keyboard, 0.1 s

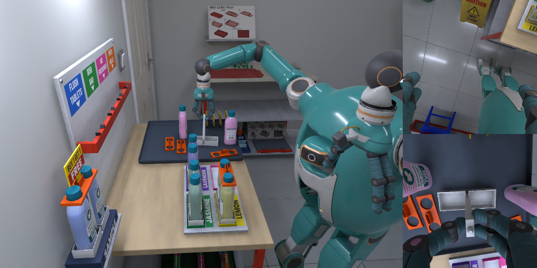R 15 530 1151, 3 100 0, 100 -3 -5, 5, tips 0 -12 144, 12 10 146, -12 10 146. L 320 360 458, 0 100 0, -31 0 95, 126, tips 0 75 145, 12 -74 147, -12 -74 147. Base. Camera 676, 0 47 88, 100 0 0

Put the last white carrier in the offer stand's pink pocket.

R> r7 x5
